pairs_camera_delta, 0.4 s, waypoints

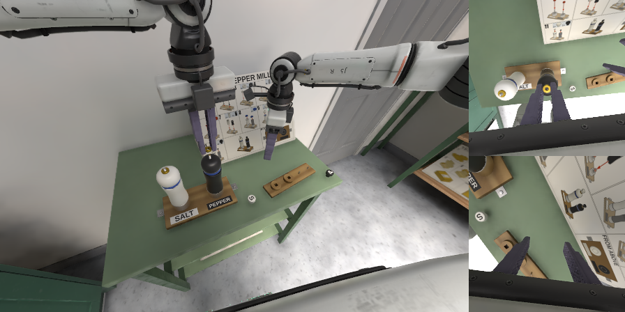R 122 -27 556, 0 69 72, 23 -70 67, 72. L -66 -24 383, 0 69 72, 91 -30 28, 16. Base. Camera 469, 0 -69 -72

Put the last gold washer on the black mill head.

R: position x=+0 y=+0 z=+0 | L: position x=+3 y=+8 z=-1 rotation rx=+0.0 ry=+0.0 rz=+0.0 grip=-6 | base forward=+0 left=+0 turn_left=+0.0
